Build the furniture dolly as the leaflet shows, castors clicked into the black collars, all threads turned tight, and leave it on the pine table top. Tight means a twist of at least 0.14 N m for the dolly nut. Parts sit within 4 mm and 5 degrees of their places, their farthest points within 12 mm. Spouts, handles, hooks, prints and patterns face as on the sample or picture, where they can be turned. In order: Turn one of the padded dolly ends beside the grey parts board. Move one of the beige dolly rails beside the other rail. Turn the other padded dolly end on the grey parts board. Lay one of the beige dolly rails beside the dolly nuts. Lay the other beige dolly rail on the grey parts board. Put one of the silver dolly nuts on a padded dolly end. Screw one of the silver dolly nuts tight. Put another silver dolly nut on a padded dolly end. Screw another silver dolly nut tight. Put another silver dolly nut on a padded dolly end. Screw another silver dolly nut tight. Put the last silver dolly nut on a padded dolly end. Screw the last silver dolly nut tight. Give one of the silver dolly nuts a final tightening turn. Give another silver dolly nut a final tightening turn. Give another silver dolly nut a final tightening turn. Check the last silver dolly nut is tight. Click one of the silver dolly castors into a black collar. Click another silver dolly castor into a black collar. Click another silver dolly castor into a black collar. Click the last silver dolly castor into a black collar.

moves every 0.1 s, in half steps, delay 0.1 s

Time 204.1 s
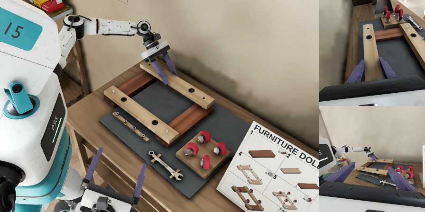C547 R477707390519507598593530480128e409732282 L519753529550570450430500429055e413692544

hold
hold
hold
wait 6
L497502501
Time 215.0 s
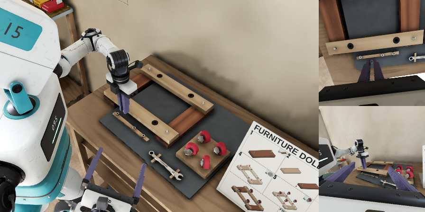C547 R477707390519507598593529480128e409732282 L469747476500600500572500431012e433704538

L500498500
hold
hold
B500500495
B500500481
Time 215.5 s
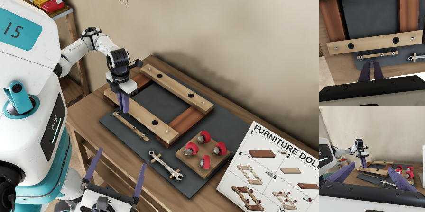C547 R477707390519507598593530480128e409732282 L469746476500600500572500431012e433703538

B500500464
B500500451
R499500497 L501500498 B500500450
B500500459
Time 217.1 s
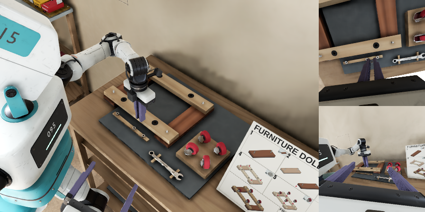C547 R472707375536507593588529464128e386732281 L487746464500600500570500429012e456702528

L568494530501464498500e512494492
L568498530501464498500
L570498530501464498500
L570498530501464498500e518488488
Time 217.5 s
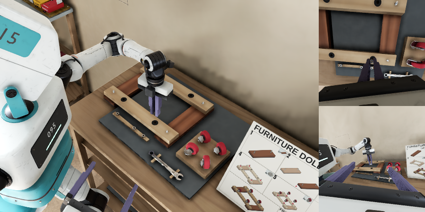C547 R472707375536507593588530464128e386732280 L502745471500600500587500451012e458701527

L568498530501464498500
L568498530501464498500
L568500530500464500500
L570500530501464498500e526486481
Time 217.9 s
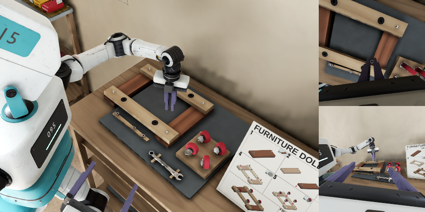C547 R472707375536507593588529464128e386732280 L517744477500600500597500476012e462700524

L570500529501464498500
L569500528501464498500
L568502530501464498500
L570502530501464498500
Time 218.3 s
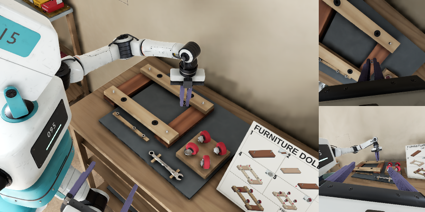C547 R472707375536507593588530464128e386732280 L532744483499600500600501504012e469698518

L570504529501464498500
L569504528501466498500
L561504525502470496500
L552504521503474497500
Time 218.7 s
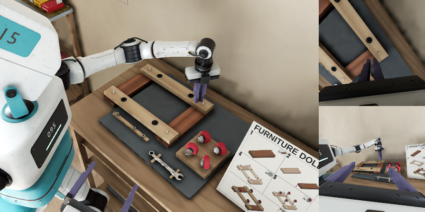C547 R472707375536507593588529464128e386732280 L547745490499600499595501530012e476697509

L539504515503480499500
L525502509501488498500
L511502505
hold
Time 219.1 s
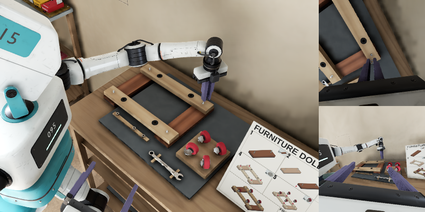C547 R472707375536507593588530464128e386732280 L554746493500600500591500542012e481694502

L500500500500500500500
hold
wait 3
L498504504
L497510507
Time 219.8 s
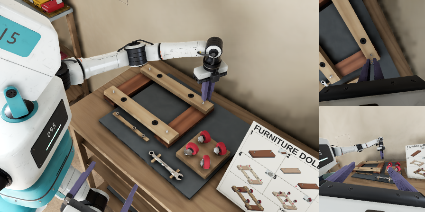C547 R472707375536507593588529464128e387732280 L554746493500600500591500542012e481694502

L494518513
L492522514
L492522514
L495520511
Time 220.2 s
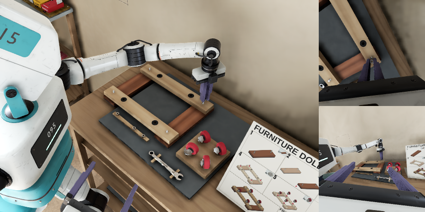C547 R472707375536507593588529464128e387732280 L553750495500600500591500542012e480696504

L498518506
L499516502
L499512502
L500508500
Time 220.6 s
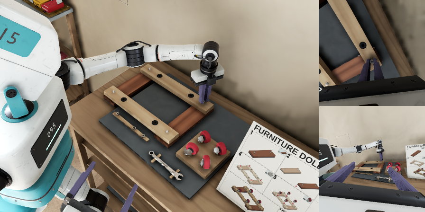C547 R472707375536507593588529464128e387732280 L553754496500600500591500542012e479698505

hold
hold
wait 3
L500504500
L500506500500506500500
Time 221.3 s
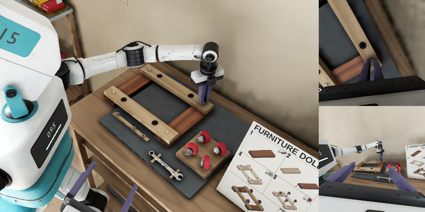C547 R472707375536507593588529464128e387732280 L553754496500600500591500542012e479698505

L500508500500542500500
L502506501499582502500
L501506503499602502500
L499502502500604500500
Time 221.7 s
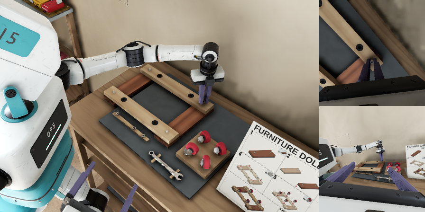C547 R472707375536507593588529464128e386732280 L553755496500600500599500512012e479698505

L499502502500604500500
L499502502500604500500
L499504502500604500500
L499504502500604500500
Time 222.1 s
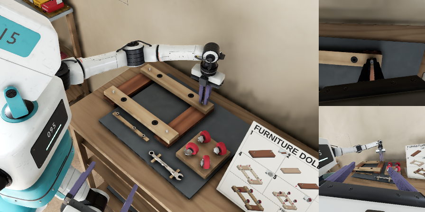C547 R472707375536507593588530464128e387732280 L553755496500600500579500438012e479697505

L499504502502604501500
L499504502502604501500
L499504502499604502500
L499504502499602502500
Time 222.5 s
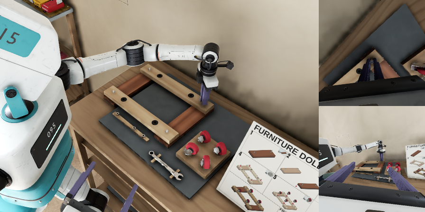C547 R472707375536507593588529464128e387732280 L553755496500600500512500401012e479697506

L499504502502602501500
L499504502500604500500
L499504502500604500500
L498504504502604501500
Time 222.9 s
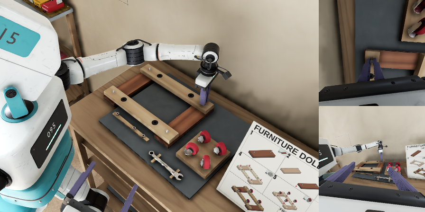C547 R472707375536507593588529464128e387732280 L553755496500600500439500421012e479696506

L498504504502604501500
L498504504502604501500
L498504504502604501500
L498504504502602501500
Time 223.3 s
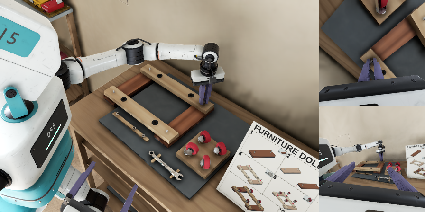C547 R472707375536507593588529464128e387732280 L553755496500600500401500488012e479695506

L498504504500602500500
L498504504502604501500
L498504504502604501500
L498504504502604501500
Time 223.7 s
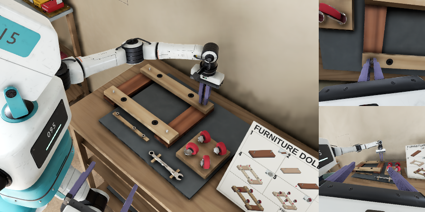C547 R472707375536507593588529464128e387732280 L553755496500600500421501561012e478695507

L498504504502604501500
L500504504502596501510
L500504504500560500509
hold
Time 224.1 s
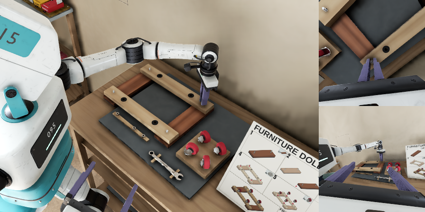C547 R472707375536507593588529464128e387732280 L552755496500600500485500599012e478694507

L500502500
L501498498502492501500
L500498500502456501500
L500500500500416500500
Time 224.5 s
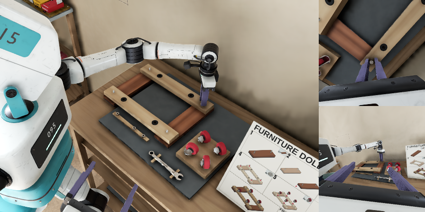C547 R472707375536507593588529464128e387732280 L552755496500600500492500600021e478695507

L500500500500396500500
L502500501500394500500
L503500499500394500500
L501500498500392500500
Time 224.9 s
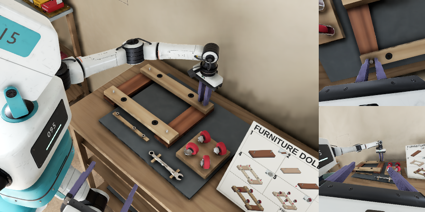C547 R472707375536507593588529464128e387732280 L553755496500600500429499571021e479695506

L500500500501392498500
L500500500501394498500
L500500500500394500500
L500500500500394500500
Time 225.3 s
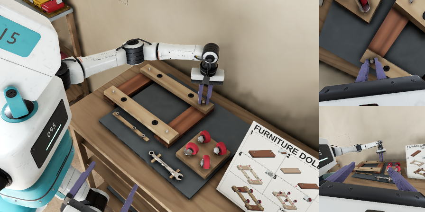C547 R472707375536507593588529464128e387732280 L553755496500600501400500498021e479695506

L500500500500394500500
L500500500500392500500
L500500500500392500500
L500500500501394498500
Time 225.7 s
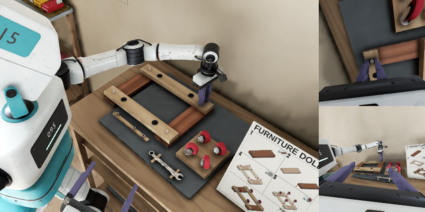C547 R472707375536507593588529464128e387732280 L553755496499600500432500426021e479696505

L500500500501394498500
L500500500500394500500
L500502500500394500500
L500500500500392500500
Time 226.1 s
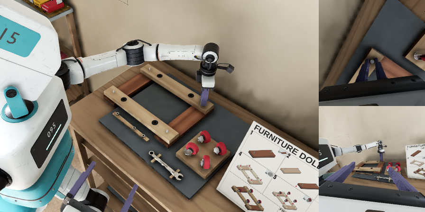C547 R472707375536507593588529464128e387732280 L553755496500600500506500400021e479697506

L500500500500392500500
L500500500500394500500
L500500500500394500500
L500500500500392500500
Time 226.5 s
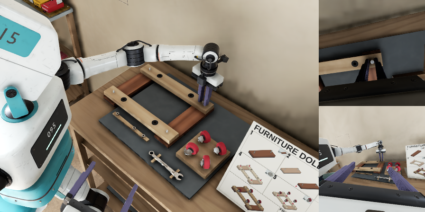C547 R472707375536507593588529464128e387732280 L553755496500600500576500435021e479697505

L500500500502392501500
L500500500502394501500
L498500499500394500500
L498500499500400500500
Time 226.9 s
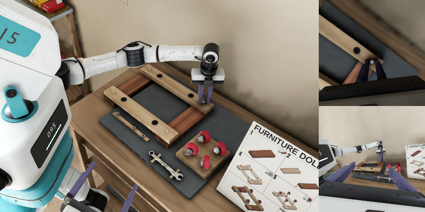C547 R472707375536507593588530464128e387732280 L553755496500600500599500510021e479698505

L500500500500438500500
L502500501500478500500
hold
L500500500500500500495
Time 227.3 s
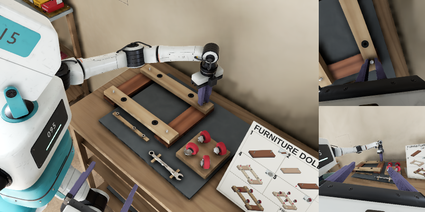C547 R472707375536507593588529464128e387732280 L553755496500600500583500555021e479699505

hold
hold
hold
L500500500500502500495
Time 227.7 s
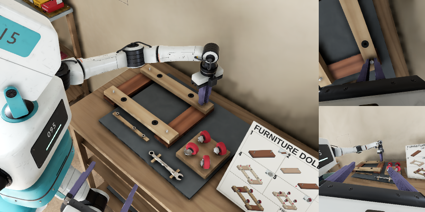C547 R472707375536507593588529464128e387732280 L553755496500600500583500555016e479699505

hold
L500500500500500500496
hold
hold
hold
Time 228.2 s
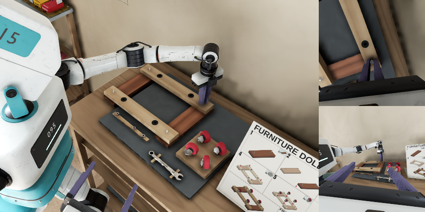C547 R472707375536507593588529464128e387732280 L553755496500600500584500555012e479699505

L500500500500544500500
L500500500500590500500
L500500500500606500500
L500500500500606500500
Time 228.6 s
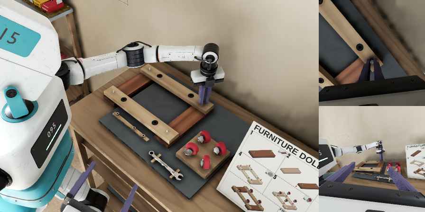C547 R472707375536507593588529464128e387732280 L553755496500600500599500515012e479698505

L500500500500606500500
L498498499500606500500
L498498499500606500500
L498498499499608502500
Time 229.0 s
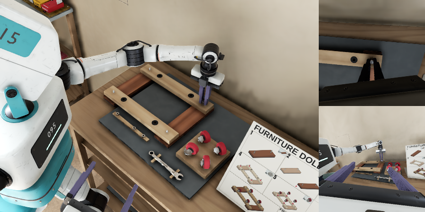C547 R472707375536507593588530464128e387732280 L553755496500600500580500440012e479698506

L497500501499608502500
L497500501502606501500
L497500501502606501500
L497500501499606502500
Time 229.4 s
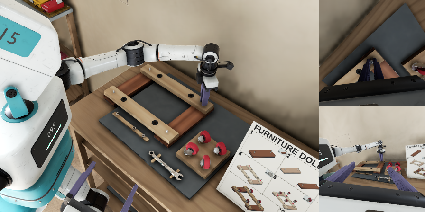C547 R472707375536507593588530464128e387732280 L553755496500600500512500401012e479697506

L497500503499606502500
L497500503502608501500
L497500503502608501500
L497500503502606501500
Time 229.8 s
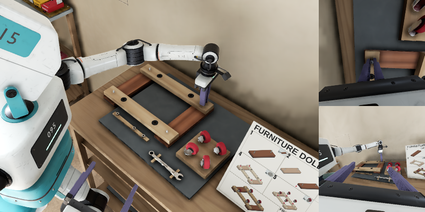C547 R472707375536507593588530464128e387732280 L553755496500600500436500423012e479696506

L498500504502606501500
L498500504501606503500
L498500504499606502500
L500500504500606500500
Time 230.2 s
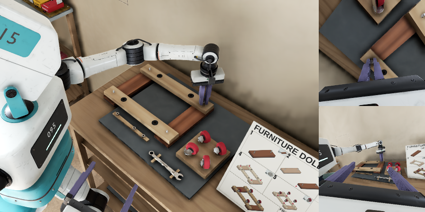C547 R472707375536507593588530464128e387732280 L553756496500600500400500493012e479696506

L500498504502606501500
L500498504502606501500
L500498504500606500500
L500498504501606498500
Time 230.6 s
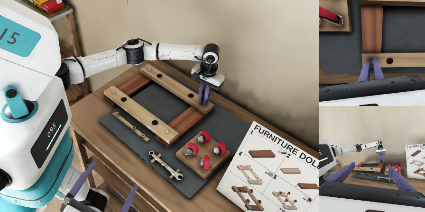C547 R472707375536507593588530464128e387732280 L553756496499600500425500567012e479695506

L501498503501608498500
L501498503500600500510
L501498503500562500509
hold
